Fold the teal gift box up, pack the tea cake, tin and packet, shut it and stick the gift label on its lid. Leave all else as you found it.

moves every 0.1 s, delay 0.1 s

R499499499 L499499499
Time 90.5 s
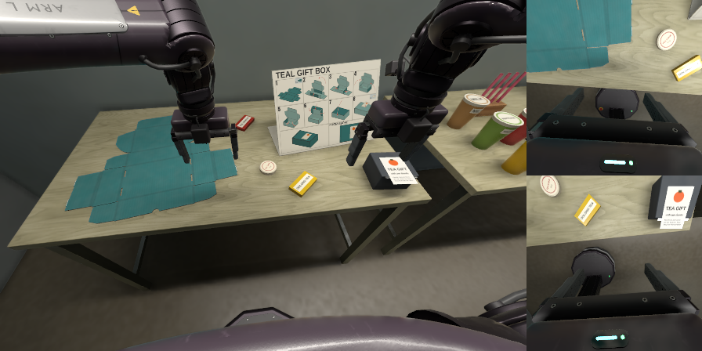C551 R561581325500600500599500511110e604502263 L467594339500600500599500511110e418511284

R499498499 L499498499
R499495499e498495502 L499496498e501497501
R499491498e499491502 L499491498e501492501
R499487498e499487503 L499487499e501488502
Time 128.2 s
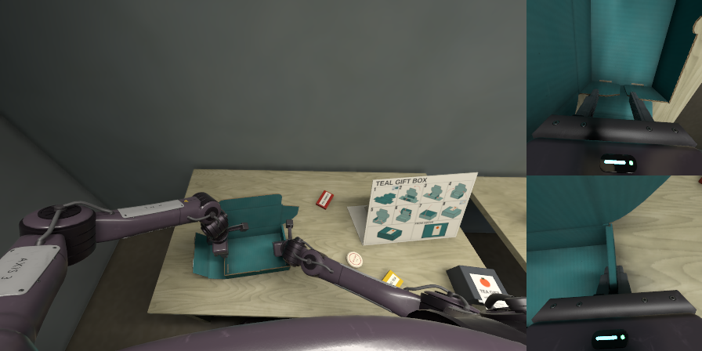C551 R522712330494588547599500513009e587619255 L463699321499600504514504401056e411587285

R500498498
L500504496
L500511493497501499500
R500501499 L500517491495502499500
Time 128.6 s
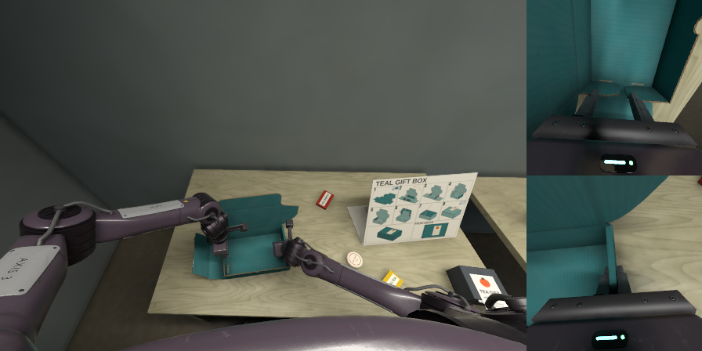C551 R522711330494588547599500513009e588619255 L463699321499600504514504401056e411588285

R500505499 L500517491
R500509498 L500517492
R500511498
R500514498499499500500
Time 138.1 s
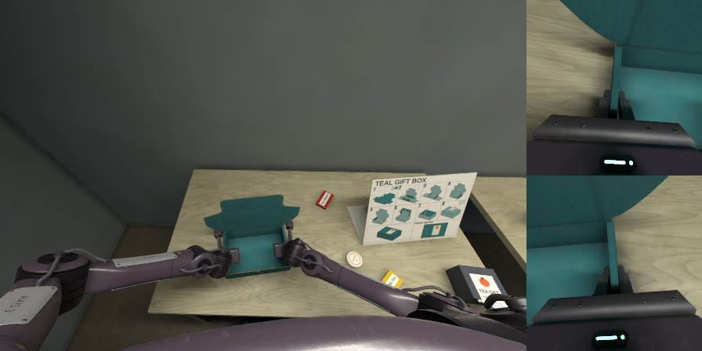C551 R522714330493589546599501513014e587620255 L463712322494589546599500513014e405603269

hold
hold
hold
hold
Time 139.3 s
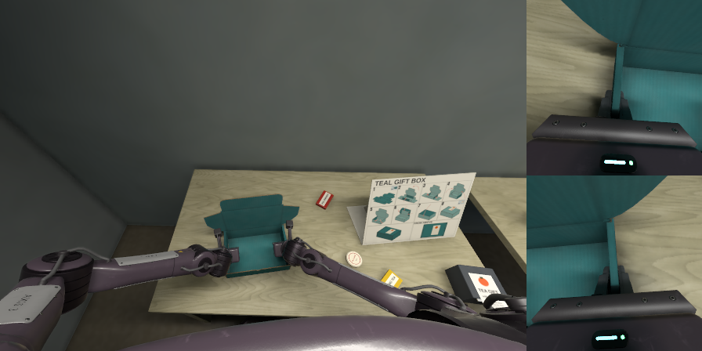C550 R522714331493588546599501513014e586620257 L463714323494589546599500514012e407603271

L499514499501500500497
L499513500
hold
hold
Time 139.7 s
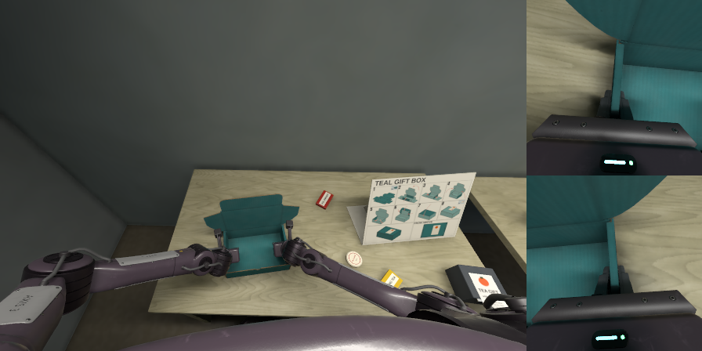C550 R522714331493588546599501513014e586620257 L463715323494590544599500514011e407604271

hold
R501502499500500500510 L500512501503500500513
R501496499 L500511501
R502474496501500500500 L500510501
R502451494e526488493 L499509501
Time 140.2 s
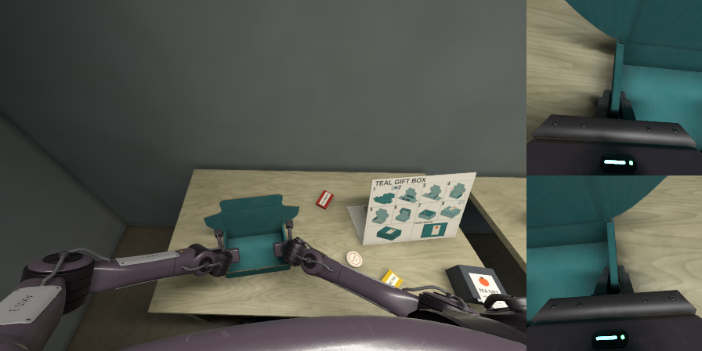C551 R522712330494589546599501513022e587620256 L463714322494590544599500513023e407604270

R504442490501500500500e528485492 L499505501
R507442487 L499497500
R513447482 L499477498
R522455478501500500540 L501455494e478484497
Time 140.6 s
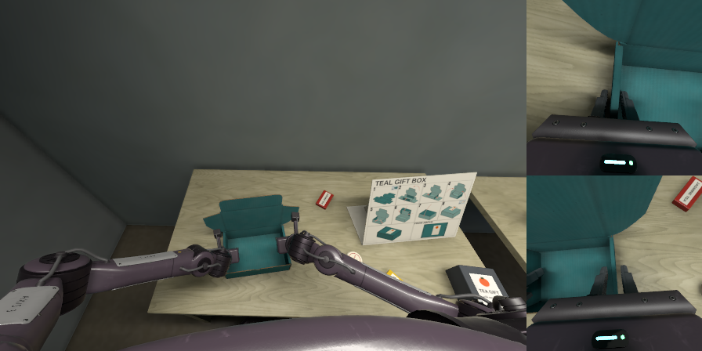C551 R523690325493588547599501513024e598614251 L462714322494589544599500513024e406603269

R536475480501500500540 L501445487e475482494
R548497486501500500540 L502446482e477485490
R551513492501500500540 L502450478e481490487
R549520497500500500539 L503454475e485495484
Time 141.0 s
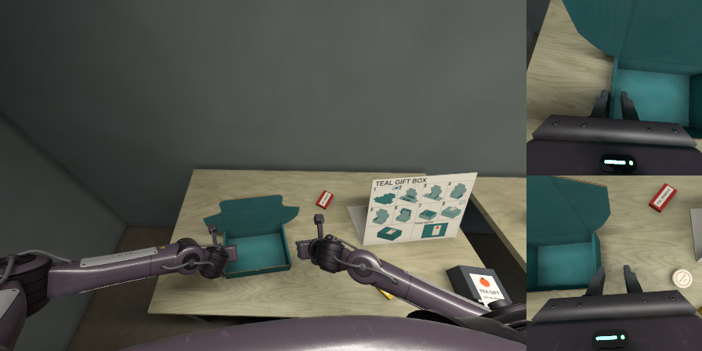C551 R541679318493588548599501513041e612602242 L463689316494588546599499514024e395596266

R547522499500500499500 L503457472e489501481
R544521499 L503460470e494509477
R537517498 L503466472e501517476
R530513497501500500500 L503472475e509525473
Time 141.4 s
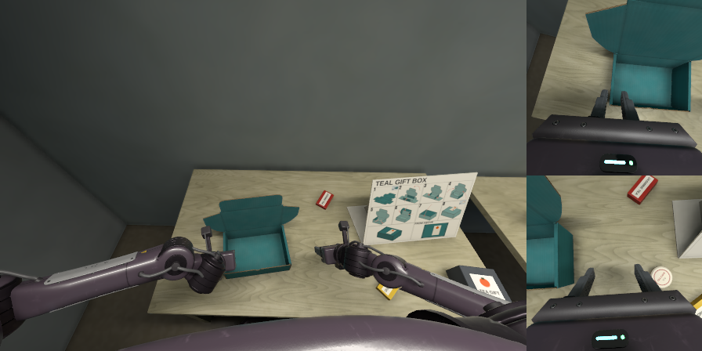C551 R561689317493588548599500513073e620591240 L465671304494588546599499513024e389596257

R527513498 L501480482e513527472
R526513499 L499500496e503504496
R524511499 L498519510e493481522
R524512499 L496527518e494475529
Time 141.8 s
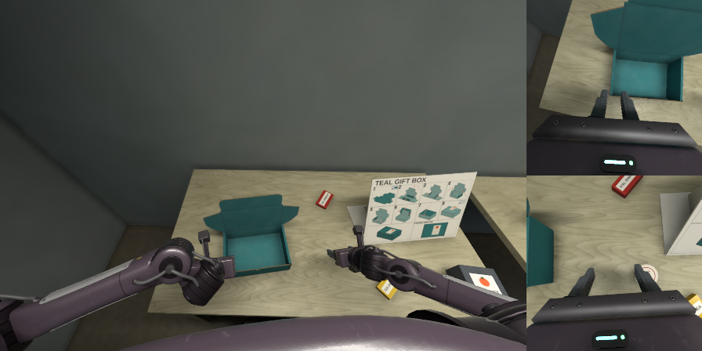C551 R571694317493587549599500514073e622587241 L466665299494588546599499513024e391603250

R526513499 L496529520e499482525
R527512498501500500500 L497529520e504489521
R525511498 L498528518e507495516
R522510497 L497525516e508498513
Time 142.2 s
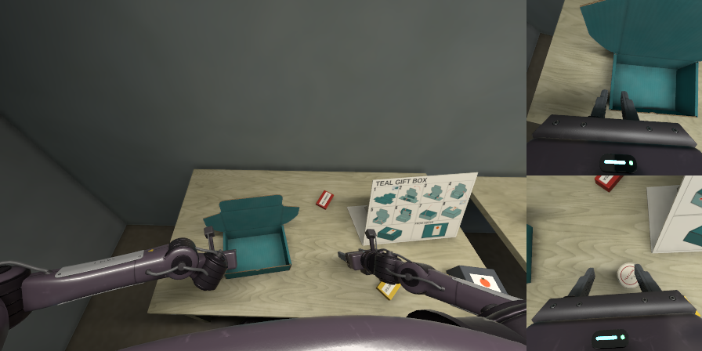C551 R585700316493587549599500514073e623585240 L465680309493588546599500514024e391595260

R518508498 L497523515e509501511
R513506499 L498518512e508502508
R506502500 L499509505
R501500499 L499502500
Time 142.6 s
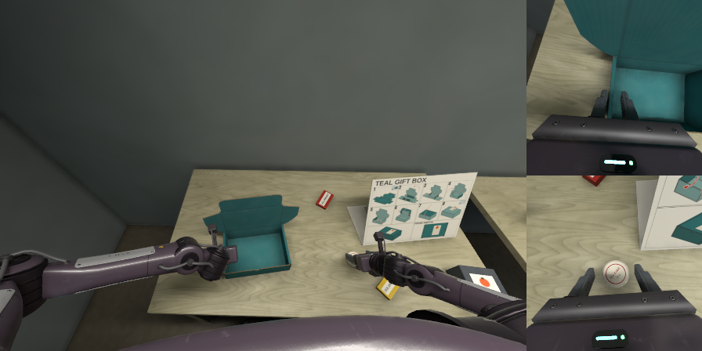C551 R592704316493587549599500514073e623585240 L464689315494588546599500514024e394595265

hold
hold
hold
hold
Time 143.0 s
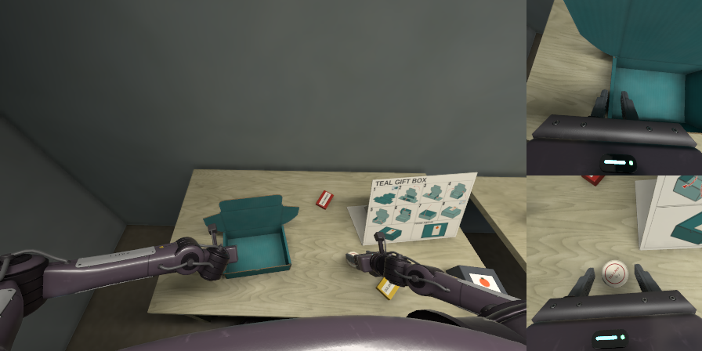C551 R592704316493587549599500514073e623585240 L464689315494588546599500514024e394595266

L499500499
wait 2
R499509498 L499500499
R500519498
R500521498 L499500499
R500519497500500500497
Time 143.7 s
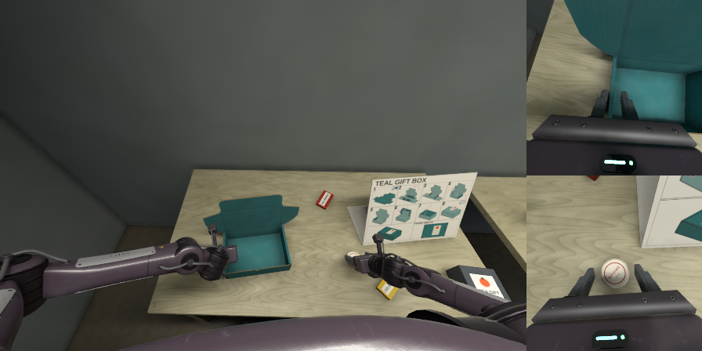C551 R592708316493587549599500514073e621589239 L464689315494588546599500514024e394595266

R500513497
R500508498
R499503499500500500497
hold
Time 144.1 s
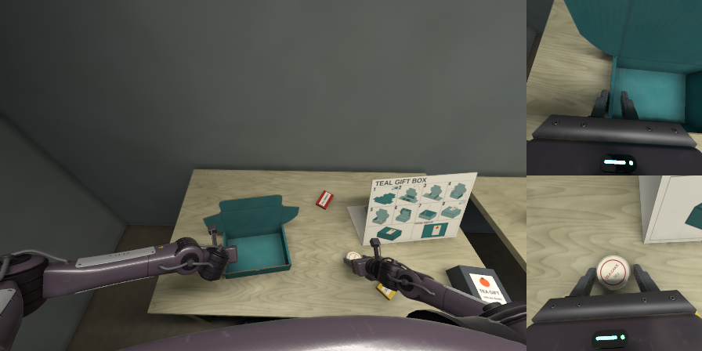C551 R592715315493587549599500513070e618594239 L464689315494588546599500514024e394595266

R500499499500500500497
hold
R500499499501500499497
hold
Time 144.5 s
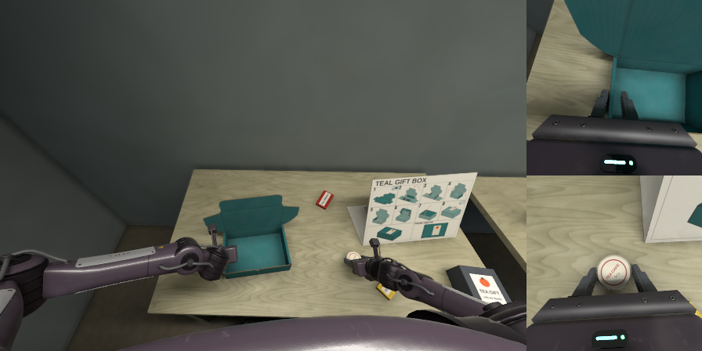C551 R592715315492587549599501514064e618594239 L464689315494588546599500514024e394595266

R499500499500500500500
hold
hold
R500489499
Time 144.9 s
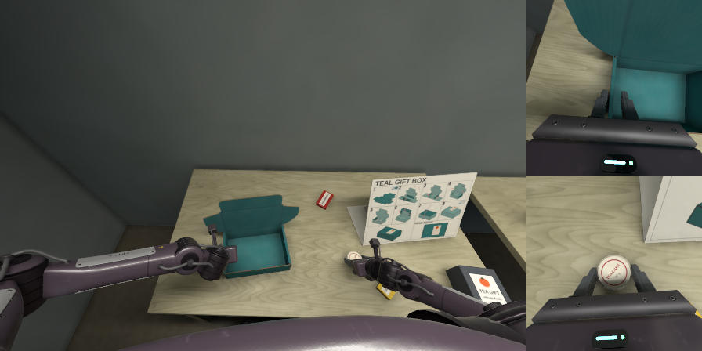C551 R592715315493587550599501514062e618594239 L464689315494588546599500514024e394595266

R498477498500499500500
R491466498500492500500
R481461495500484500500
R468467492501481500500
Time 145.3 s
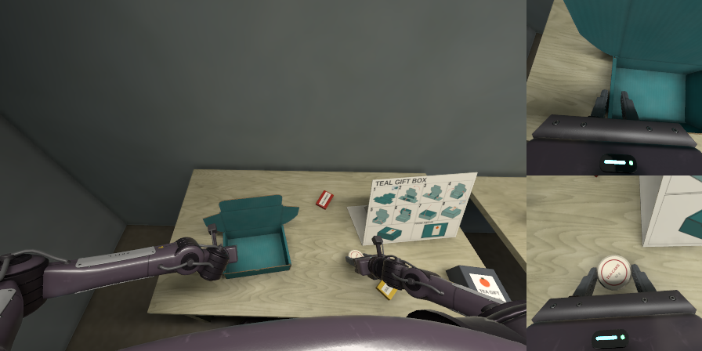C551 R591706315490587549598501519062e622587239 L464689315494588546599500514024e394595265

R456478490501480500500
R451486489500480500500
R451488489500481500500
R452490488500481500500
